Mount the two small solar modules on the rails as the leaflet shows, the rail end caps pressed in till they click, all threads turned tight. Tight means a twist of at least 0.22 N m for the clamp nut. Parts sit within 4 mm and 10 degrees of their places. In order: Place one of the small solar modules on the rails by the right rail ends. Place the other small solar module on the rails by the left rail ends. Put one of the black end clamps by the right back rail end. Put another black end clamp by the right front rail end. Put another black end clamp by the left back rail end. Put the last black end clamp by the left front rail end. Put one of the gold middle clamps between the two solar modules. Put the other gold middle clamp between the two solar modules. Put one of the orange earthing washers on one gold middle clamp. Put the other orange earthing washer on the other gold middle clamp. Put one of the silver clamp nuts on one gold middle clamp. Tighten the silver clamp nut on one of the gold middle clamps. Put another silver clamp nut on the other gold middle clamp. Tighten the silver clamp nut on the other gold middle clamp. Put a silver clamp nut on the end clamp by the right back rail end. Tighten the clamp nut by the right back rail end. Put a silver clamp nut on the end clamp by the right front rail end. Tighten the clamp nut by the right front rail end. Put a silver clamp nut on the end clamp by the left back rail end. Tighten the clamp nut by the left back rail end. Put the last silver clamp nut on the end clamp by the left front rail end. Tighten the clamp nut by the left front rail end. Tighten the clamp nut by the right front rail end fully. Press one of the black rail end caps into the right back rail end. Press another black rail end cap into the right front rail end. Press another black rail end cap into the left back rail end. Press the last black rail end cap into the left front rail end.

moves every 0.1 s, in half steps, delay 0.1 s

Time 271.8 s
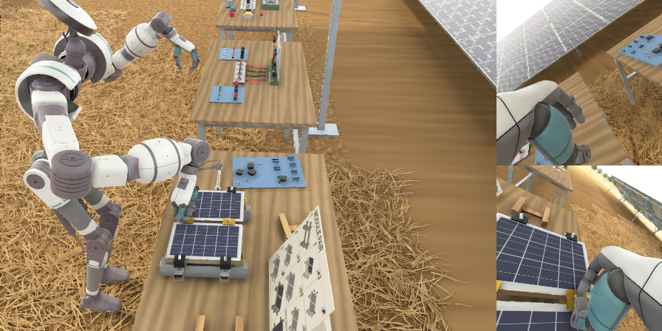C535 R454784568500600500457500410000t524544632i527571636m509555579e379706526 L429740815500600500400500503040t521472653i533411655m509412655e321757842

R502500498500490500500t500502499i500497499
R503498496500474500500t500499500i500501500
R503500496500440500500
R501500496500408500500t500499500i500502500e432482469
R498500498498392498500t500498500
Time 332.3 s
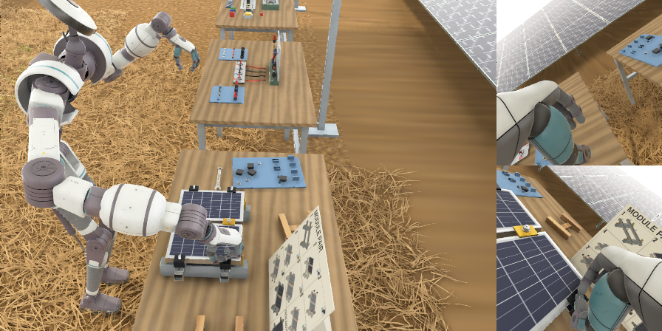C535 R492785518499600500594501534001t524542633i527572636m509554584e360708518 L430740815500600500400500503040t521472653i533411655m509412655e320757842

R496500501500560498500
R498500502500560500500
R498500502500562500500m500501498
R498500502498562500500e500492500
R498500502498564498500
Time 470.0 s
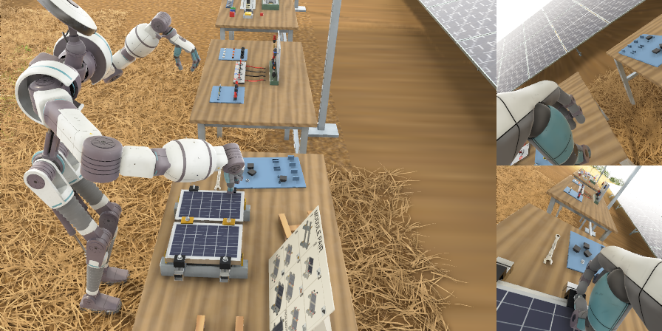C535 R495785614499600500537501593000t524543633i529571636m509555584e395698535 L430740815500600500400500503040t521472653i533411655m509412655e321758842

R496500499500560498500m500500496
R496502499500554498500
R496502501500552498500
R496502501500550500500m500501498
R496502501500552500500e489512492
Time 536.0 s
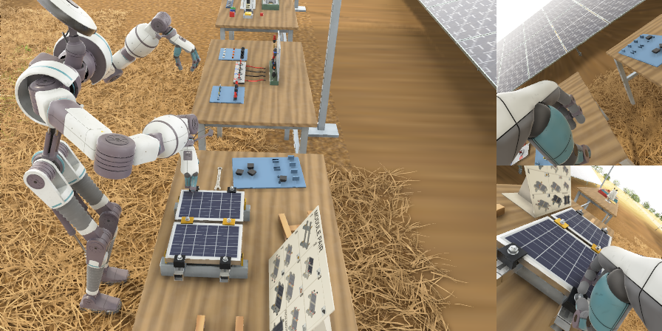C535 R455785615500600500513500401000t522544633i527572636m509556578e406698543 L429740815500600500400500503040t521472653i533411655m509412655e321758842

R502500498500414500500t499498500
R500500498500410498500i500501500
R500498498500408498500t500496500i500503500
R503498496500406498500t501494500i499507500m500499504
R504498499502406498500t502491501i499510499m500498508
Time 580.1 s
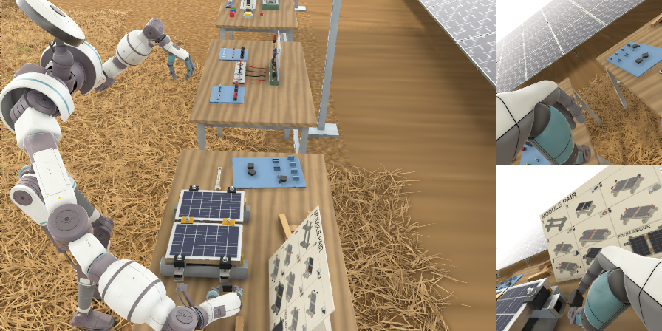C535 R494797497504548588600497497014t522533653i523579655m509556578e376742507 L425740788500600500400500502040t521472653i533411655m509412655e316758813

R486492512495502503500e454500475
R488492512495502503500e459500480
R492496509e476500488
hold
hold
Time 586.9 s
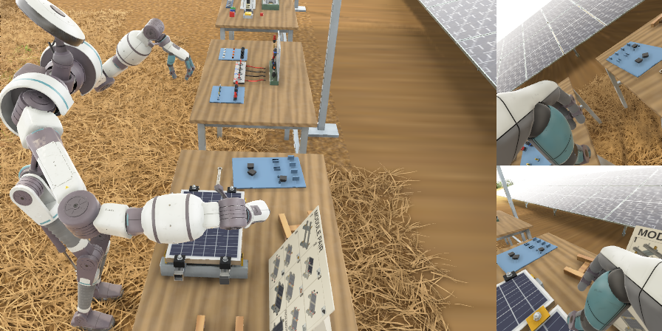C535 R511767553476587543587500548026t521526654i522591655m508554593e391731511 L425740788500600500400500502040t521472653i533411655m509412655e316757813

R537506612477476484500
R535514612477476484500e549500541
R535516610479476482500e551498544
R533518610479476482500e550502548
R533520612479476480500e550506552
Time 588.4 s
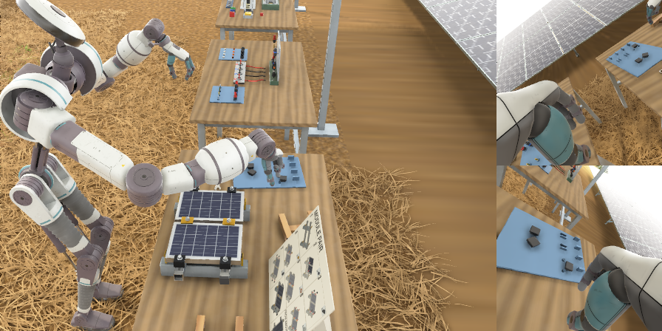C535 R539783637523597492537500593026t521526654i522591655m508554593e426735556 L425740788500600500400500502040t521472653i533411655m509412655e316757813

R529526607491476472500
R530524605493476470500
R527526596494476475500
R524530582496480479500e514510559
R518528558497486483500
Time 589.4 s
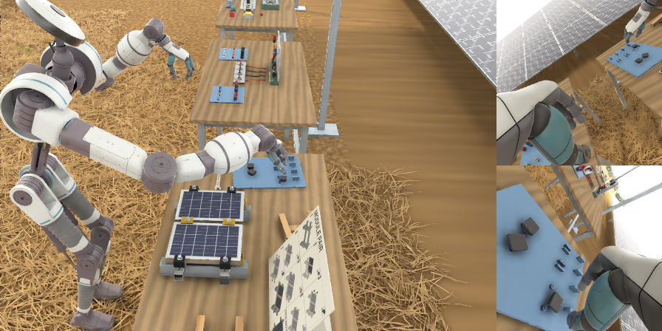C535 R549792667549587493513500599026t521526654i522591655m508554593e432740578 L425740788500600500400500502040t521472653i533411655m509412655e316758813

hold
hold
R500510500
R500520498
R498532498
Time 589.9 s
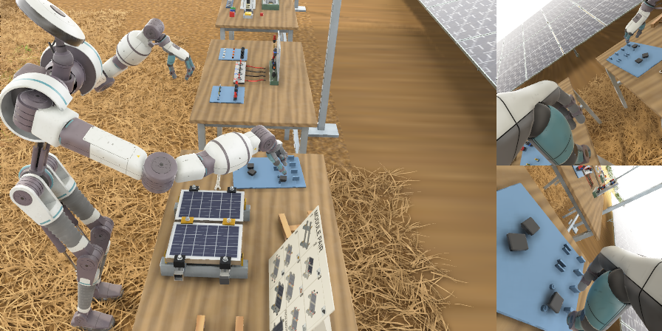C535 R549794667549587494513500599026t521526654i522591655m508554593e432741579 L425740788500600500400500502040t521472653i533411655m509412655e316758813

R498536498
R498538500
R500532500
R500526500
R500524500
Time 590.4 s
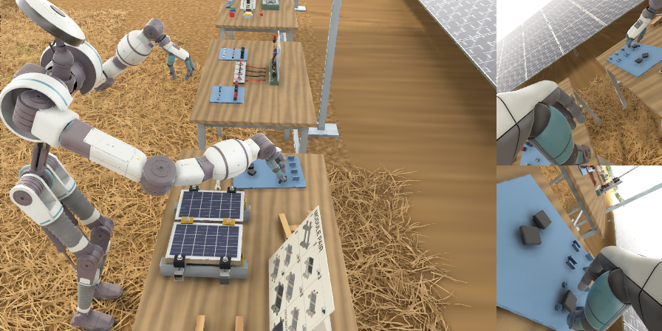C535 R549802667549587494513500599026t521526654i522591655m508554593e431745580 L425740788500600500400500502040t521472653i533411655m509412655e316758813

R500520500
R500514500
hold
hold
Rt500503500i500497500
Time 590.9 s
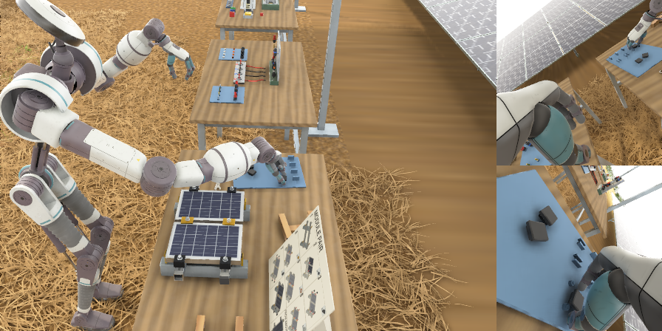C535 R549806667549587494513500599026t521526654i522591655m508554593e430747581 L425740788500600500400500502040t521472653i533411655m509412655e316758813

Rt500506500i500493500
Rt500506500
Rt500505500i501493500
Rt500505500i501493500
Rt500505500i501493500
Rt500503499i500495499
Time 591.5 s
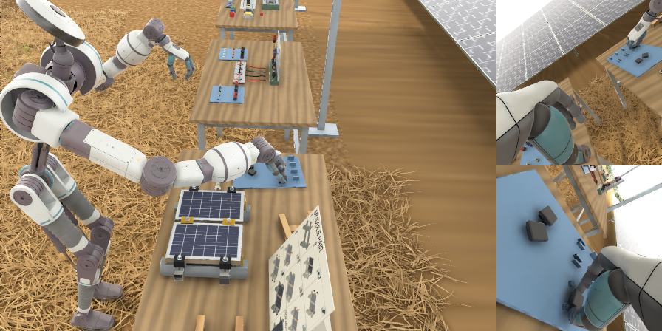C535 R549806667549587494513500599015t522533654i523582656m508554593e430747581 L425740788500600500400500502040t521472653i533411655m509412655e316758813

Rt501510497i502489497m500500497
Rt501516495i502484494m500499496
Rt502518495i503483495m500500496
Rt502519495i503482495m500500496
Rm500500496
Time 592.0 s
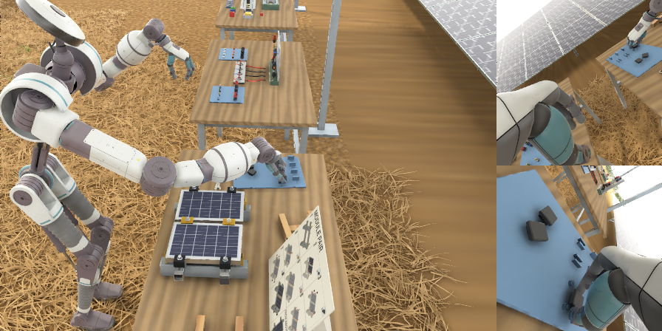C535 R549806667549587494513500599013t521534653i523580655m508554588e430747581 L425740788500600500400500502040t521472653i533411655m509412655e316758813

Rm500500496
Rm500500496
hold
Rm500500496
R500490500
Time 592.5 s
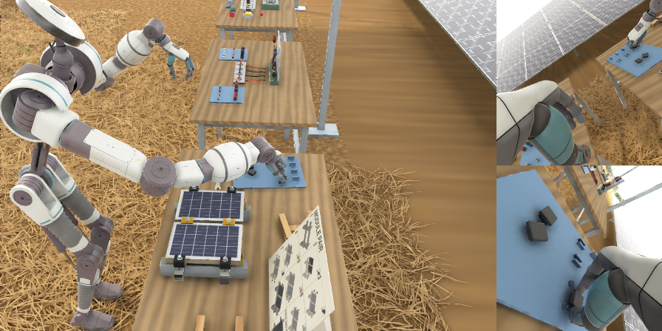C535 R549806667549587494513500599013t521534653i524580655m508554582e430747581 L425740788500600500400500502040t521472653i533411655m509412655e316758813

R500478500
R500456500m500501498
R500442500e509472483
R500426500e511464482
R500422500e511464484
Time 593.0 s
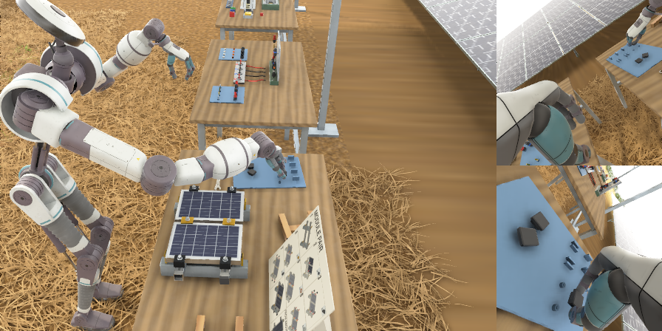C535 R549796667550587493513500599013t521534653i524580655m509555579e432741578 L425740788500600500400500502040t521472653i533411655m509412655e316758813

R500426500e508466487
R500436500
R500452500
R500468500
R500486500
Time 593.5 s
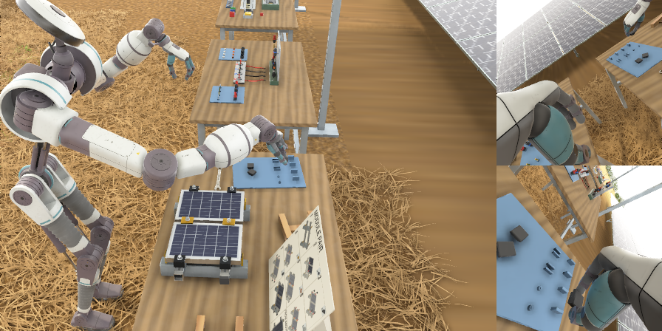C535 R549780667549587494513500599013t521534653i524580655m509555579e433735576 L425740788500600500400500502040t521472653i533411655m509412655e316758813

hold
hold
hold
R492496486502502502500
R483492469503506507500
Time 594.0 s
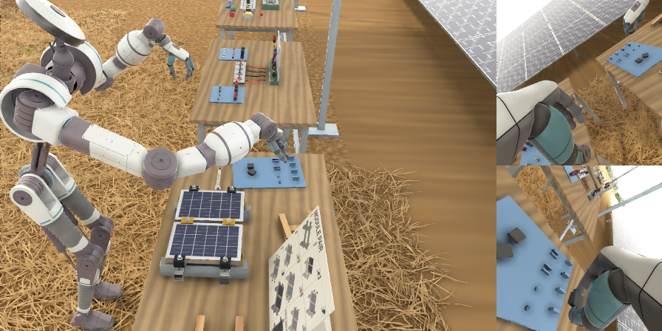C535 R548778666549587494513500599013t521534653i524580655m509555579e433735575 L425740788500600500400500502040t521472653i533411655m509412655e316758813

R472488442503514515500
R461484424505518519500t503519495
R456482409504522523500e474488420
R451482402506522525500e470486419
R451482402508524526500e466488421
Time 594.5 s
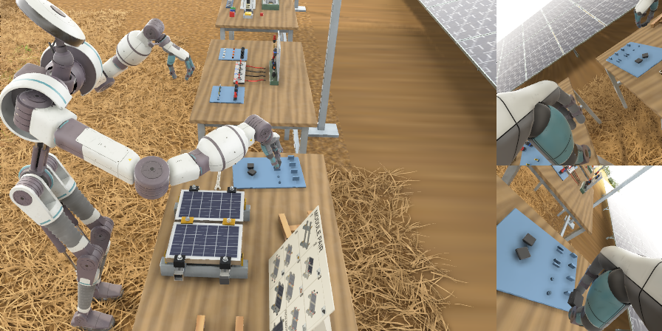C535 R539775649535593490527500596013t522534653i524580655m509555579e429734561 L425740788500600500400500502040t521472653i533411655m509412655e316758813

R451482402510524526500e461492422
R449484399510524526500e459494423
R449482397510522524500e457494423
R451482400512522524500e453494424
R449484399512524524500e450494428
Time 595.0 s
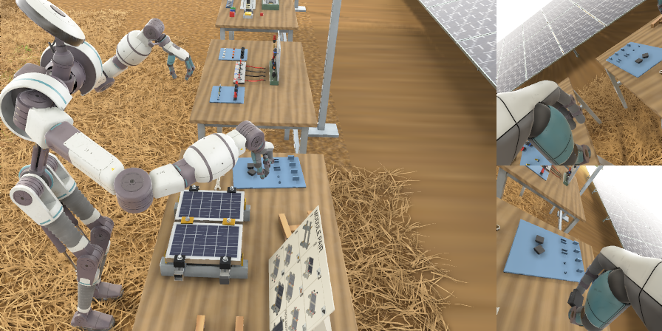C535 R524770621511599495549499587013t522534653i524580655m509555579e416731537 L425740788500600500400500502040t521472653i533411655m509412655e316758813

R449484397514524523500e444492429
R449486397515524521500
R447494397516522521500
R449498397516522521500
R450500395516522521500
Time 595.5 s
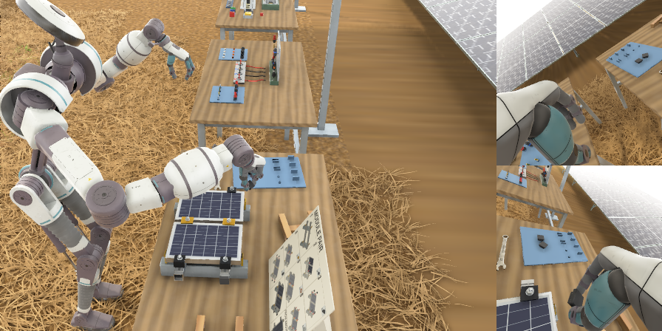C535 R511767597494600506564499576013t522534653i524580655m509555578e403730522 L425740788500600500400500502040t521472653i533411655m509412655e316758813

R449500397517524519500e428490438
R447500397519524518500e424488439
R446502395519522518500e421488443
R446502395519522518500e420488447
R448504395521522516500e419486451
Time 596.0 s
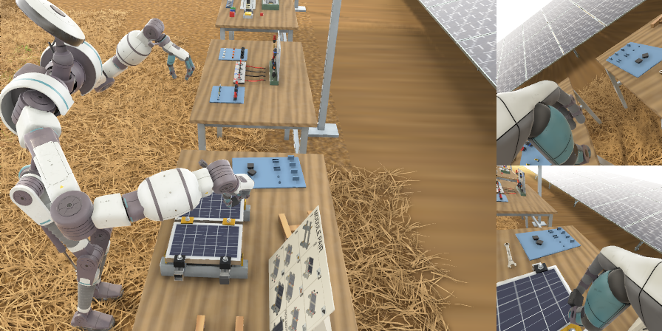C535 R495767568481594527581499559013t522534653i524580655m509555578e379728503 L425740788500600500400500502040t521472653i533411655m509412655e316758813

R447502397522522514500e419482455
R448502395522524514500
R445502397522524512500t504519495
R444504396522522512500
R445502397523522510500
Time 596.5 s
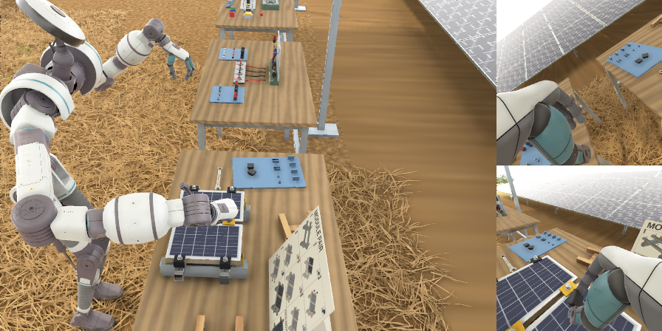C535 R481767542479584549591499541013t523534653i524580655m509555578e357722492 L425740788500600500400500502040t521472653i533411655m509412655e316758813

R445504397523522510500
R444506396525522509500
R444506396525522509500
R445510399525522507500
R446518403523522506500
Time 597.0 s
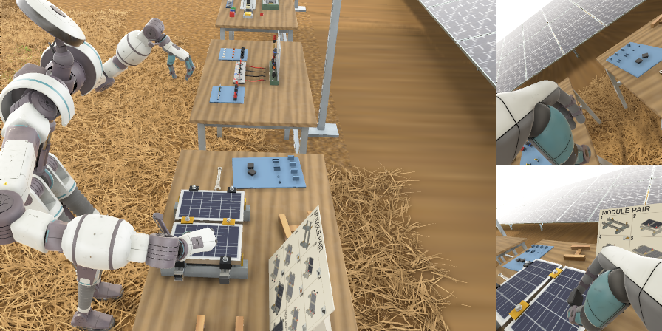C535 R467768516486570570598499521013t524534653i524580655m509555578e340713487 L425740788500600500400500502040t521472653i533411655m509412655e316758813

R449538410523524506500
R455554421524522504500
R469554446518516501500
R483540469512510500500
R489530482508506501500t501518495
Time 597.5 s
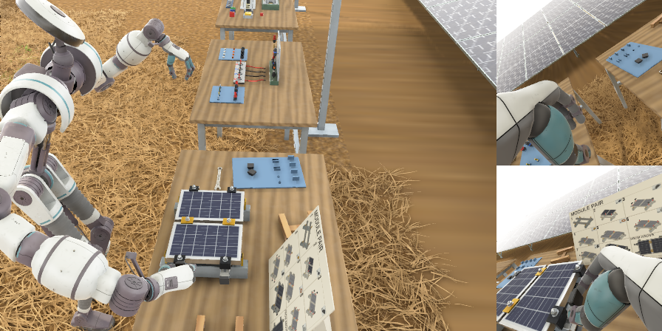C535 R457777499497557582600499505013t524534653i524580655m509555578e334710486 L425740788500600500400500502040t521472653i533411655m509412655e316758813

R490528486508506501500e495524503
R488528486508506501500e491532504
R486534485506506501500e489534504
R489544494506506501500e493536505
R493552507506506503500e493540507
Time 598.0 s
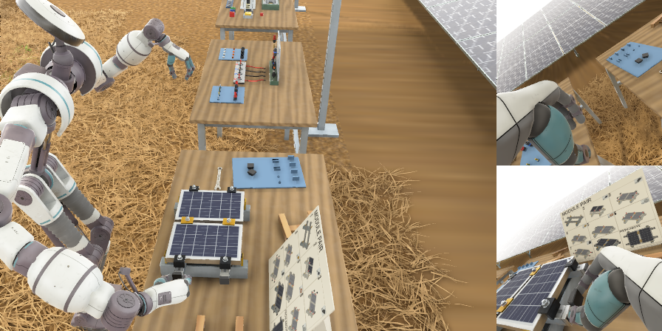C535 R454787495501551586600500498013t523535653i524580655m509555578e332718487 L425740788500600500400500502040t521472653i533411655m509412655e316758813

R498546520504502503500e494542509
R499540526e492538509
R500528522e493530507
R500516512
R501506504
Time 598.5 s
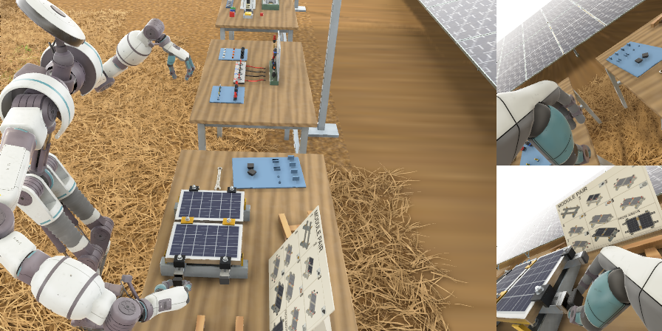C535 R454795500501549587600501498013t523535653i524580655m509555578e331727489 L425740788500600500400500502040t521472653i533411655m509412655e316758813

hold
hold
hold
R500500502
Re496506501
R499500504498500502500e491510503
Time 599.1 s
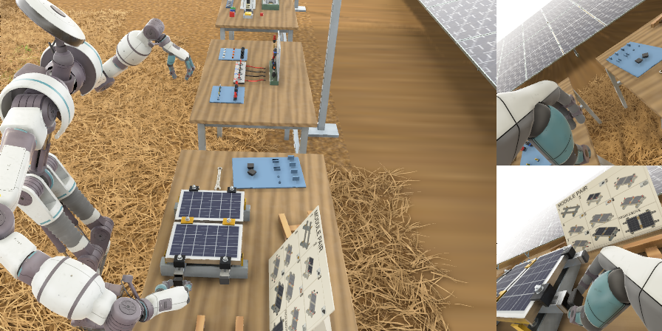C535 R454796501501549587600501497013t523535653i524580655m509555578e330728489 L425740788500600500400500502040t521472653i533411655m509412655e316758813

R499500506e491508503
R500500512e494504501
R499502516e494506501
R499502514e491510503
R500498510e491510503
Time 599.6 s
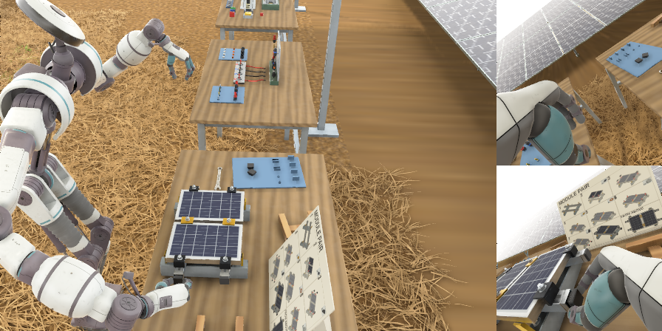C535 R454796503501550586600502498013t523535653i524580655m509555578e329729489 L425740788500600500400500502040t521472653i533411655m509412655e316758813

R501500506
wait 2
R500500500
Rt502522494i503477493m500500501
R501500506t503535488i505466486
R500500512t504541484i507460482e493508503
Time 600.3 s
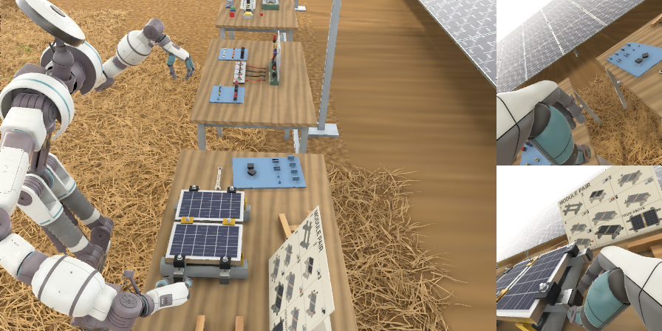C535 R454796504501550586600502497013t523534653i524580655m509555579e328730490 L425740788500600500400500502040t521472653i533411655m509412655e316758813

R501500516t505542483i505459481e491514504
R500498520i503459480m500500499e491514504
R500502524t507541483i506460481e491516504
R501502527e491516504
R501504527t506541483
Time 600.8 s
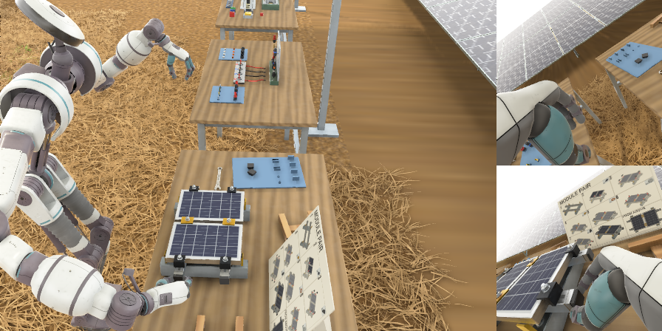C535 R454795505502551586600502497012t520535653i524579655m509555579e325733490 L425740787500600500400500502040t521472653i533411655m509412655e316758813

hold
R500502524
hold
hold
hold
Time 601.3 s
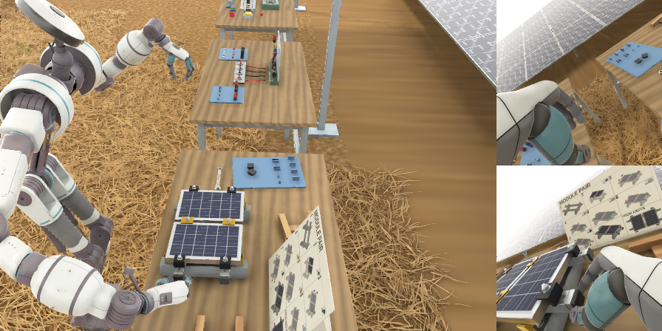C535 R454795506502551586600502496012t519535653i524578655m509555578e325733490 L425739787500600500400500502040t521472653i533411655m509412655e316758813

R501504518
R500504510e499522508
R499502504e498528510
R500502500e498526510
R500502498e501524508
R501502496e501520508
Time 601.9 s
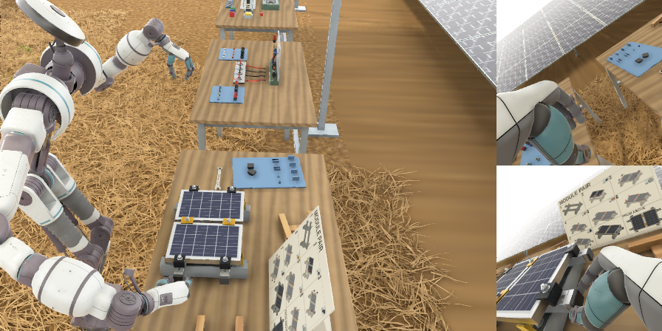C535 R454796505501550586600502497012t520534653i524578655m509555578e325737492 L425740788500600500400500501040t521472653i533411655m509412655e316758813

Re501512504
hold
hold
hold
hold
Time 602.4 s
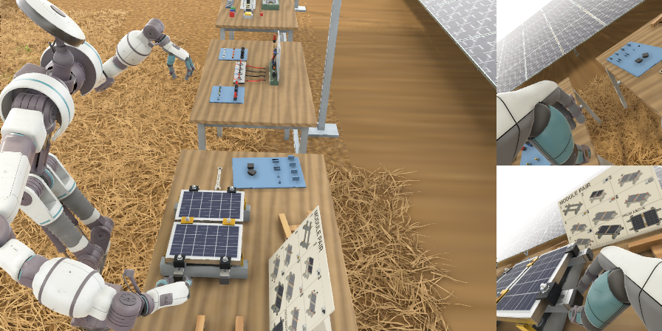C535 R454796505501550586600502497012t521534653i524578655m509555578e325739492 L425740788500600500400500502040t521472653i533411655m509412655e316758813

Rt503533489i505469488
Rt501511497i501489497e499508504
Rt498499500i494500500
Ri488501499
Rt499500499i497501499e501510504
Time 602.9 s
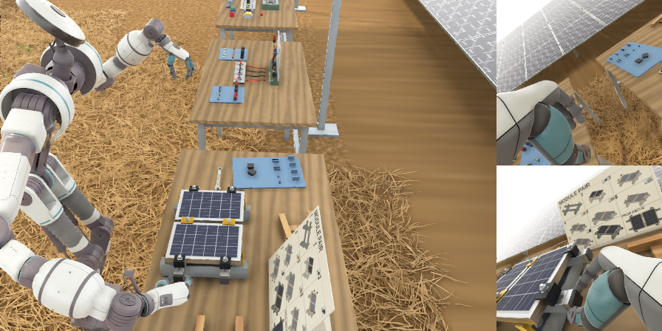C535 R454795505502550586600502497016t521532654i525580656m509555578e325740493 L425740788500600500400500502040t521472653i533411655m509412655e316758813

Ri499500499
Rt500498500i499502500
Rt500494500i498506500m500499504
Rt500493500i497508499m500500507
Rt500497500i498505500m500500507
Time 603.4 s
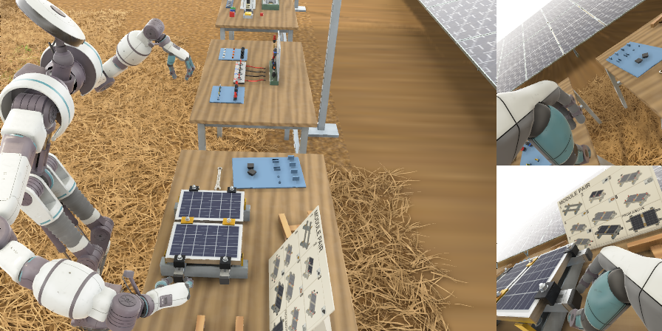C535 R454796504501550587600502497021t521528653i523585655m509555581e325741493 L425740788500600500400500502040t521472653i533411655m509412655e316758813

Rm500500508
Rt500502500m500500503
Ri500499500m500500503
Rm500500503
R500500502e497512506
Rm500500503e497514506
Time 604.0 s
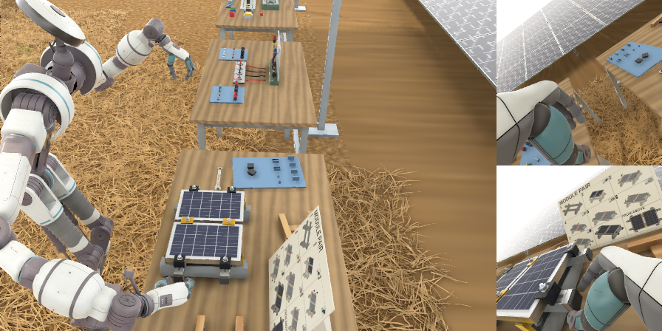C535 R454796504501550587600502498024t521528653i522589655m509554590e325741493 L425740788500600500400500502040t521472653i533411655m509412655e316758813

hold
R501500496
R500498490
R500494480
R499486471
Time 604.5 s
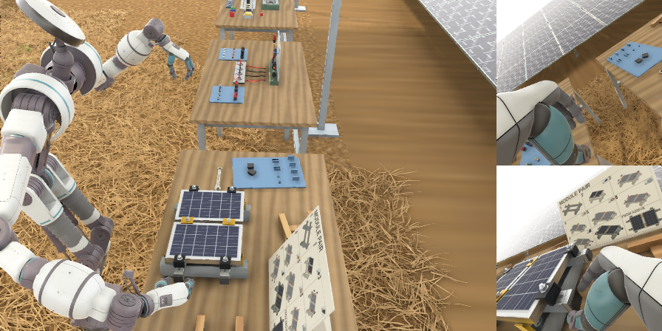C535 R454796503501550587600502497024t521528653i522589655m509554592e325743494 L425740788500600500400500502040t521472653i533411655m509412655e316758813

R499468471
R498450477
R500430488
R499416496498500500500e486468487
R496410501494496501500
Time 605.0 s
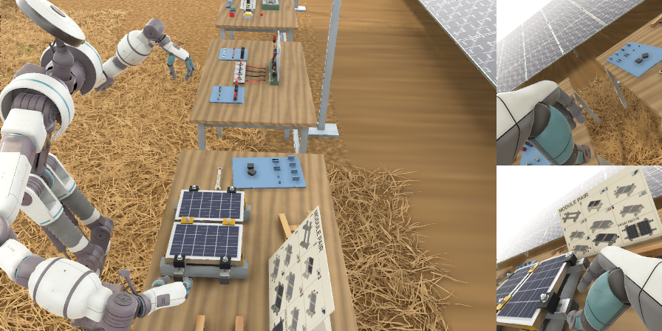C535 R454786498501550587600502497024t521528653i522589655m509554593e325738492 L425740788500600500400500502040t521472653i533411655m509412655e316758813

R488414508489492504500
R480418521476488508500e483436481
R470426533463482512500e476448488
R462430540453482512500e472474495
R456434543446484508500e470490499
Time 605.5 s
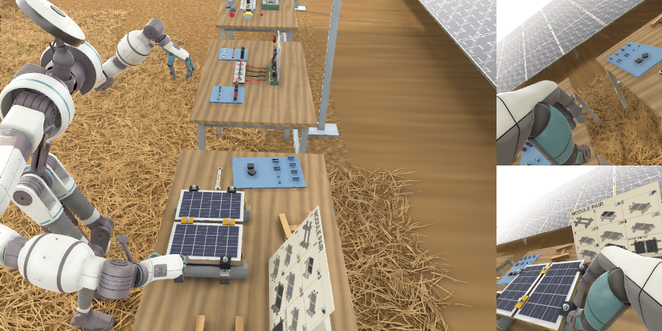C535 R448763502490567573599509506024t521528653i522589655m509554593e319724488 L425740788500600500400500502040t521472653i533411655m509412655e316758813

R449440548442488506500e465500502
R444442551441492502500
R439444554442496496500
R433452557443502492500
R429458558448506484500
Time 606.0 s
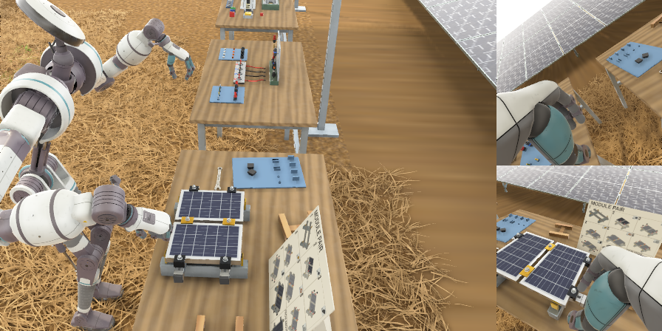C535 R434749513485594529599513507024t521528653i522589655m509554593e307729490 L425740788500600500400500502040t521472653i533411655m509412655e316758813

R431464557457508480500
R443476547471506483500
R460486531482504489500
R481496515493502495500
hold
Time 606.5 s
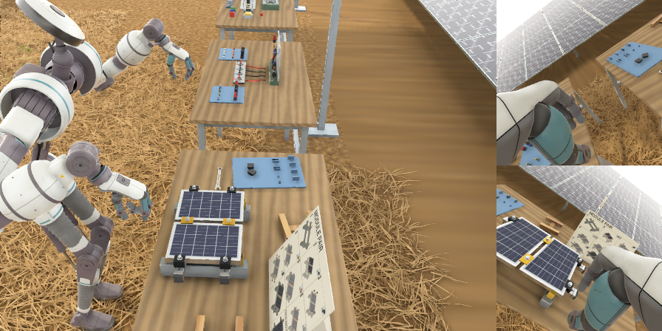C535 R421742523500600500600500498024t521528653i522589655m509554593e297739495 L425740788500600500400500502040t521472653i533411655m509412655e316758813

hold
hold
hold
hold
R500508500500500502500e504508501 L500508500
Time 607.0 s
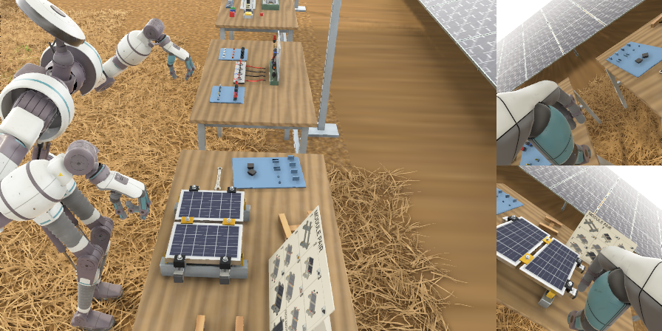C535 R420742523500600500600500498024t521528653i522589655m509554593e297740496 L425740788500600500400500502040t521472653i533411655m509412655e316758813

R500526500e513538506 L500524500500500502500e500518500
R502544500500500502500e520572512 L500544500e502536500
R500554500e522590514 L502554500500500502500e502550500
R500554500e520590516 L502554500e500554498
R500552500e516582515 L500550500e501554496
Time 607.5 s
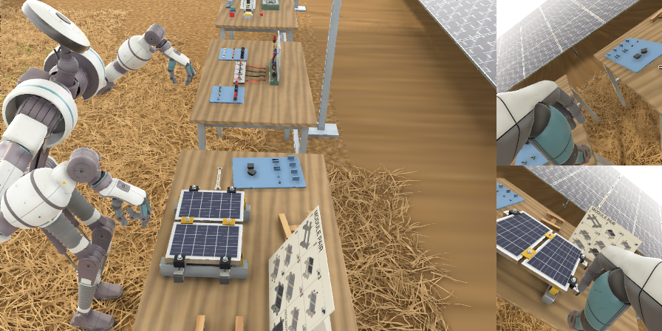C535 R420750523499600500600501498024t521528653i522589655m509554593e300752498 L425748788498600500400498502040t521472653i533411655m509412655e316765813

R500542500e516572511 L498540500500500498500e501548496
R498530500e517560507 L498530500e504540501
R500514500500500498500e520548502 L500516500500500498500e509528506
Re514528501 L502502500
hold
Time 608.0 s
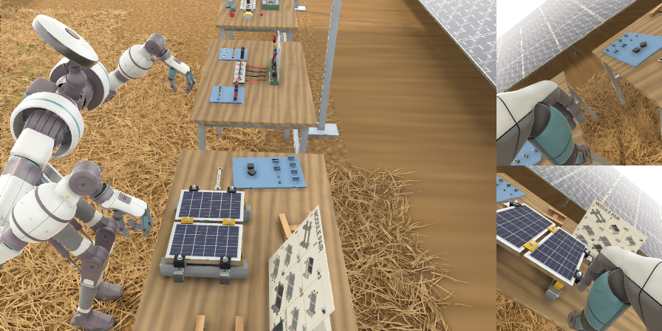C535 R420760523500600500600500498024t521528653i522589655m509554593e305772501 L425758788500600500400500502040t521472653i533411655m509412655e317776813

hold
hold
hold
Lt500502500i500498500m500501499
Lt500510502i498488503m499511493
Lt500525502i495474502m498527474
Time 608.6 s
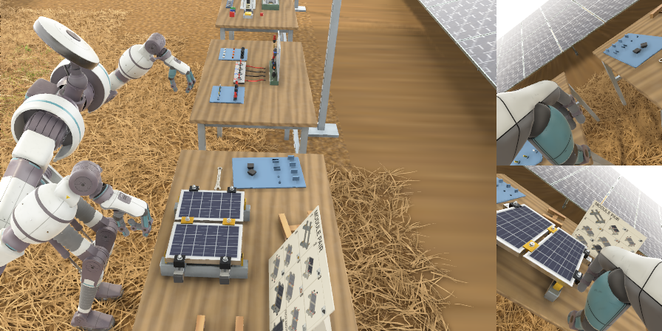C535 R420760523500600500600500498024t521528653i522589655m509554593e305771501 L425757788500600500400500502041t521473653i533410655m509413654e317776813

Lt501531500i493467499m500531452
Lt501530497i493473496m502520454
Li493486496
Lt500509498m500502489
Lt500503499m500500494
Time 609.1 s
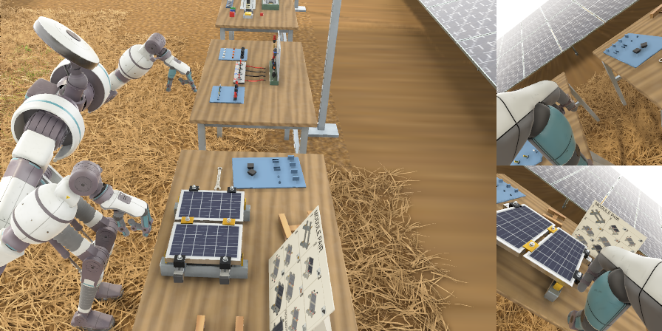C535 R420760523500600500600500498024t521528653i522589655m509554593e305771501 L425757788500600500400500501082t522512652i523372654m508446599e317776813

Li499498499m500499495
L505502495498502500500t500496501i500503501
L519504485496504499500t500492501i500507501
R500500500 L540506469494508497500t500490501i500509500
L561510452492514497500t500489501i500510500
